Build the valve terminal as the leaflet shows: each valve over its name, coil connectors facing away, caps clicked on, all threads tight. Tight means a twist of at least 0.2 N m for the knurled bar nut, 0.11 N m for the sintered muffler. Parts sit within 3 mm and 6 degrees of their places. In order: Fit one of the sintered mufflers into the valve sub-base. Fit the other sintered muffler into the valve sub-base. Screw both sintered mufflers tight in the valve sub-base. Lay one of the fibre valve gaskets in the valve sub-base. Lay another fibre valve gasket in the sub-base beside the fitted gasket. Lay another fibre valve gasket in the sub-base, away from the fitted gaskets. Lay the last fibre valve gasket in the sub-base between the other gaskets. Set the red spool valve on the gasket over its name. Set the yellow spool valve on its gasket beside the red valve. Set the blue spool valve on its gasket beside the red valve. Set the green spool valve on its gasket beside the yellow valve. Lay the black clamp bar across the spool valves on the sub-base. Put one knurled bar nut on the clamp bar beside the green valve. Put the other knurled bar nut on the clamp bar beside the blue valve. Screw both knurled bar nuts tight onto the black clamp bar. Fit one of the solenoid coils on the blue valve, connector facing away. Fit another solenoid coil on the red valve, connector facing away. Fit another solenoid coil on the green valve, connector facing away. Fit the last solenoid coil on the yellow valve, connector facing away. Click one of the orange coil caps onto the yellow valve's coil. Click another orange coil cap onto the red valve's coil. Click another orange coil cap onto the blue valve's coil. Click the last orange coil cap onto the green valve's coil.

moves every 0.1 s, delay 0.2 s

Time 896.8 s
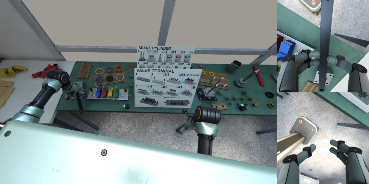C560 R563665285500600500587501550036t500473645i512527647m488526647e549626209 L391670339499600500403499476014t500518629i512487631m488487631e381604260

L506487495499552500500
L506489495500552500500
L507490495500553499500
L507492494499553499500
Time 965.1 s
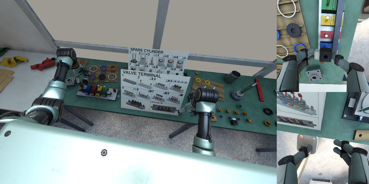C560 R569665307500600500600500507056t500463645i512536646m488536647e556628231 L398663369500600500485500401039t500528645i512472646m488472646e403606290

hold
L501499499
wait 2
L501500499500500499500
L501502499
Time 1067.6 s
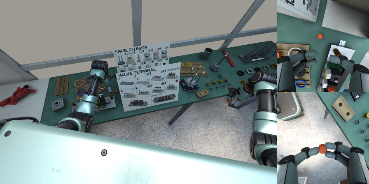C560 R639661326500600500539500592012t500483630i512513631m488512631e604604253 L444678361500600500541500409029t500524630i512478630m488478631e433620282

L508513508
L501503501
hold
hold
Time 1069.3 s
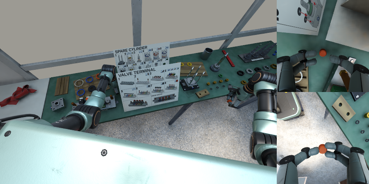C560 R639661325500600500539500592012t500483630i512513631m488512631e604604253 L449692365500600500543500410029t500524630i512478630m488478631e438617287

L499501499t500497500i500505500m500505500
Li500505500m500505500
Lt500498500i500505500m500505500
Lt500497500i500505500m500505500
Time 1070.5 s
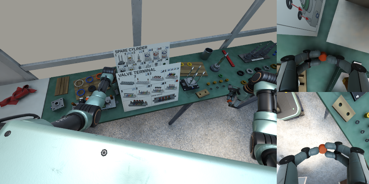C560 R639661325500600500539500592012t500483630i512513631m488512631e604604253 L449694365500600500543500410012t500516628i512486630m488488630e438617287

L465462488500504500500
L457463482499504500500i500504498m500503499
L457467478499504499500t500497499
L456471475500504499500i500505497
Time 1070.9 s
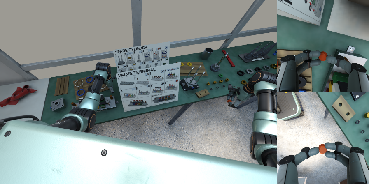C560 R639661325500600500539500592012t500483630i512513631m488512631e604604253 L438679361500600501539501408012t500516629i512486631m488488630e426620281

L454475472500504500500t500495498i500506497m500504498
L454481470499505500500
L454486468499506500500
L454490467500506500500
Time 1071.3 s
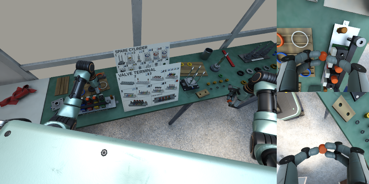C560 R639661325500600500539500592012t500483630i512513631m488512631e604604253 L419667351500600501533501406012t500516629i512487630m488488630e404617270

L456492467500505500500
L463494471499505500500
L473496479499504500500
L486497489
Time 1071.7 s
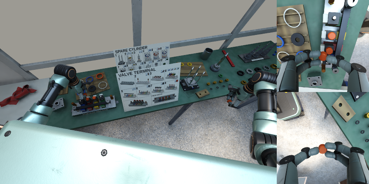C560 R639661326500600500539500592012t500483630i512513631m488512631e605604254 L400663337500600500525500403012t500516629i512487630m488488630e379603258

hold
L500499499
hold
hold
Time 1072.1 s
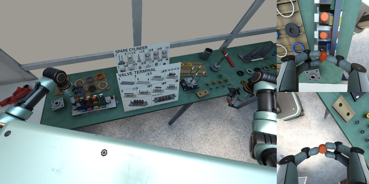C560 R639661326500600500539500592012t500483630i512513631m488512631e604604254 L395663333500600500522500402012t500516629i512487631m488488630e374597257

hold
L500499498
hold
hold
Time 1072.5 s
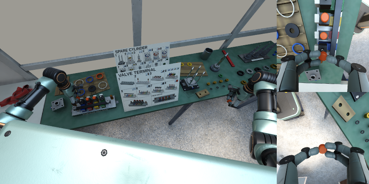C560 R639661326500600500539500592012t500483630i512513631m488512631e605604254 L395663333500600500522500403012t500516629i512487630m488488630e374597257

hold
L500507499502500500500
L501515499503501500500
L501516498
L500511498
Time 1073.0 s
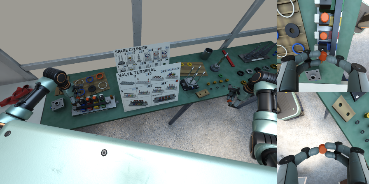C560 R639661326500600500539500592012t500483630i512513631m488512631e604604254 L395665333500600501522501402012t500516629i512487630m488488630e375599255

L499509499
L500508500
L500504499
hold
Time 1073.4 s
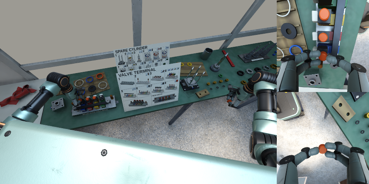C560 R639661326500600500539500592012t500483630i512513631m488512631e604604254 L395670333500600502521502402012t500516629i512487630m488488630e378602255

hold
L500501499t500493497i500508495m500506497
L500503499t500486493i500514492m500512494
L500505499t500478486i500520487m500518489
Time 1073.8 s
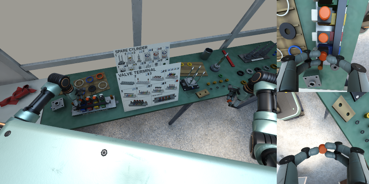C560 R639661326500600500539500592012t500483630i512513631m488512631e604604254 L395671333500600502521502402012t500516629i512487630m488488630e378603254

L500509499t500476483i500521486m500519488
L500513499500499500500
L500516499t500476482i500521488
L500516498
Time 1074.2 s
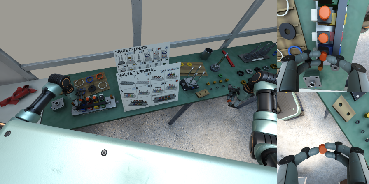C560 R639661326500600500539500592012t500483630i512513631m488512631e604604255 L395672334499600503521503402012t500517629i512487630m488488630e379604256

L499515498
L499510498
L500504498
L500500498
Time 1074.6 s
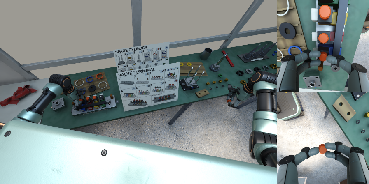C560 R639661327500600501539500592012t500483630i512513631m488512631e603604256 L394672335499600503521504402012t500517629i512487629m488488629e379604256

L500497498
L500496498
hold
hold
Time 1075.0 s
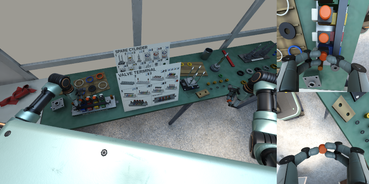C560 R639661326500600500539500592012t500483630i512513631m488512631e605603254 L395671333499600502522502402011t500516630i512487631m488489630e378603254

hold
R489498490500502500500 L500499499t500481486i500516490m500515490
R475497480500504500500 Lt500493496i500506497m500506497
R463496470501506500500 Lt500501500i500499500m500499500
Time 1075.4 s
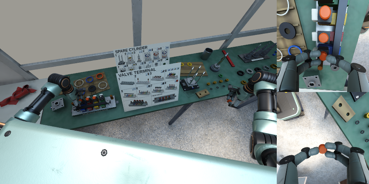C560 R639660325500600500539500592012t500483630i512513631m488512631e605604251 L395671333499600502522502402011t500516630i512487631m488489631e378603254

R456494465501508500500 Lt500502500i500498500m500498500
R453494462500508500500 Lt500504500i500496500m500496500
R452495463500508500500 L500499499t500505500i500495500m500495500
R453495464501508501500 L500494499t500506500i500493500m500492500
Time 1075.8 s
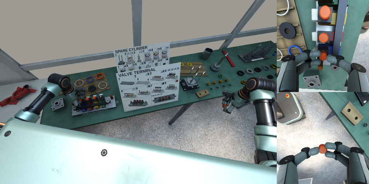C560 R622659313501600501548498588012t500483630i512513631m488512631e606609232 L395671333499600502522503402014t500517630i512486631m488487631e378603255

R454495465501508501500 L500487500
R462495470500507501500 L500483499t500502499
R472497478500505501500 L500485498t500500499
R485498488500503501500 L500491499
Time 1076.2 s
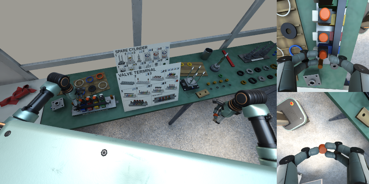C560 R602657298501600503557497582012t500483630i512513631m488512631e605609217 L395668333499600502522503402027t500523630i512479631m488480631e376600255

Li500500499
hold
L500499499
hold
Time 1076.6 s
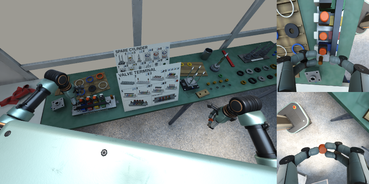C560 R597656294501600502561498580012t500483630i512513631m488512631e605609214 L395665333499600502522502402027t500523629i512479631m488479631e375598256

hold
B499500502
B498501510
B496501520
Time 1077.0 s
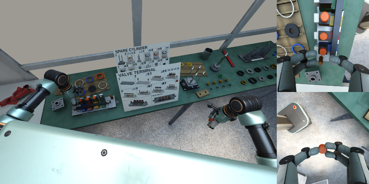C560 R597656294501600502561498580012t500483630i512513631m488512631e605609214 L395665333499600502522502402027t500523629i512479630m488479631e374598255

B495502531
B493503541
B491503550
B489503557
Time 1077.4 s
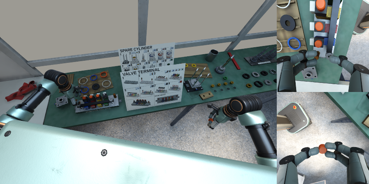C560 R597656294500600502560498580012t500483630i512513631m488512631e604609216 L395665333499600502522502402027t500523629i512479630m488479631e373598253

B488504565
B487504570
B486504574
R500500499 B486504578
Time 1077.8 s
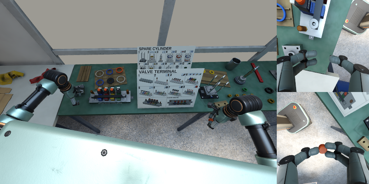C560 R597656294501600502560498580012t500483630i512513631m488512631e604609216 L395665333499600502522502402027t500523629i512479630m488479631e373598251

B485505581
B486505579
B486504577
B486504576
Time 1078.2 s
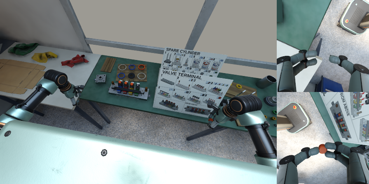C560 R597656294501600502560498580012t500483630i512513631m488512631e604609217 L395665333499600502522502402027t500523629i512479630m488479631e373598251

B486504572
B488504565
B490503558
B492503549
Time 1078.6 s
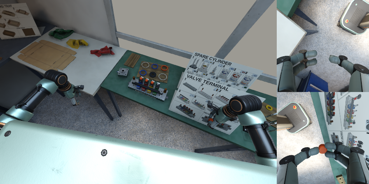C560 R597656294501600502560498580012t500483630i512513631m488512631e604609216 L395665333500600502522502402027t500523629i512479630m488479631e373598252

B493503541
B494502531
B496501521
B498501510
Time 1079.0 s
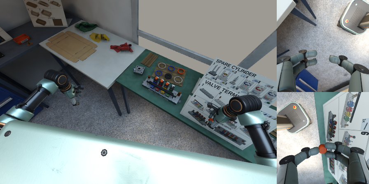C560 R597656294501600502560498580012t500483630i512513631m488512631e604609215 L395665333500600502522502402027t500523629i512479630m488479631e374598254

hold
hold
hold
hold
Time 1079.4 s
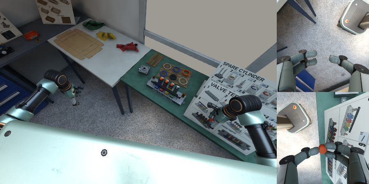C560 R597656294501600502560498580012t500483630i512513631m488512631e604609215 L395665333499600502522503402027t500523629i512479630m488479631e374598256

hold
hold
hold
hold
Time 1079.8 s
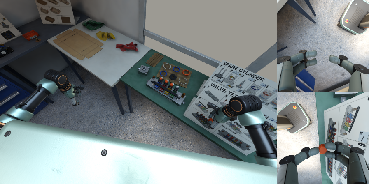C560 R597656294501600502560498580012t500483630i512513631m488512631e604609214 L395665333499600502522502402027t500523629i512479630m488479631e374598255

R488501506500501500500
R476502513500502500500
R468503523500503500500
R464504530
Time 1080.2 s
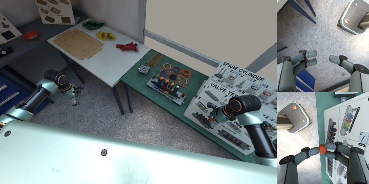C560 R593657296500600502561498579012t500483630i512513631m488512631e595616218 L395665333499600502522503402027t500523629i512479630m488479631e374598256

R465505539500502500500
R471505545
R476505549
R480505551501499500500
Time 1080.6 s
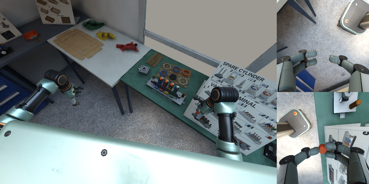C560 R580659311500600502564498577012t500483630i512513631m488512631e569626237 L395665333499600502522502402027t500523629i512479630m488479631e375598255

R484504552
R487504553501498500500
R489503552
R489502552501499499500
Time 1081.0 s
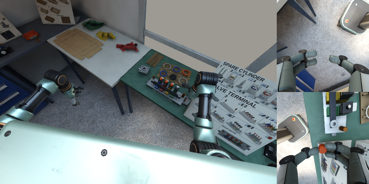C560 R571661333500600502563498578012t500483630i512513631m488512631e558621258 L395665333499600502522502402027t500523629i512479630m488479631e374598255

R491502543501499500500
R494502534501499500500
R498501518
R500499505
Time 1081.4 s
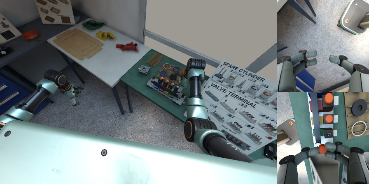C560 R567663354500600502561498579012t500483630i512513631m488512631e556611275 L395665333499600502522502402027t500523629i512479630m488479631e374598255

hold
hold
hold
hold
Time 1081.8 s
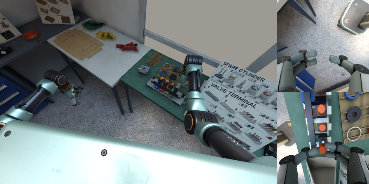C560 R566663357501600503561498579012t500483630i512513631m488512631e556610277 L395665333499600502522502402027t500523629i512479630m488479631e374598255

hold
R502500499
hold
hold
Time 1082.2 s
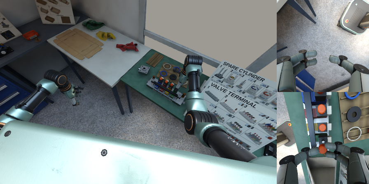C560 R566663357501600503561498579012t500483630i512513631m488512631e556610277 L395665333499600502522502402027t500523629i512479630m488479631e374598255

hold
R500508500
R500517502
R500516501
R501511500500500500500
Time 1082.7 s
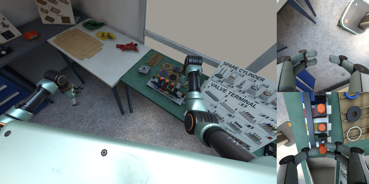C560 R566666358501600502561498579012t500483630i512513631m488512631e556610277 L395665333499600502522502402027t500523629i512479630m488479631e374598255

R501509499
R501507498
R501504498
hold
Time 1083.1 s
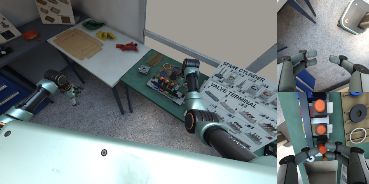C560 R566671358501600502561498579012t500483630i512513631m488512631e556609278 L395665333499600502522502402027t500523629i512479630m488479631e374598255

hold
hold
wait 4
R500501498t500511495i500490494m500491495
R500503498t500518489i500484490m500485491
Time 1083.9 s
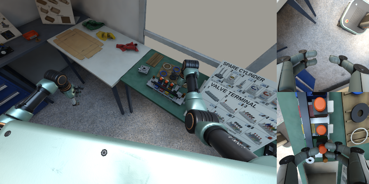C560 R566672358501600502561498579012t500483630i512513631m488512631e556609278 L395665333499600502522502402027t500523629i512479630m488479631e374598255

R501506498t500524484i500480486m500481487
R501509498
R501513498t500524483i500479487m500480487
R501517498
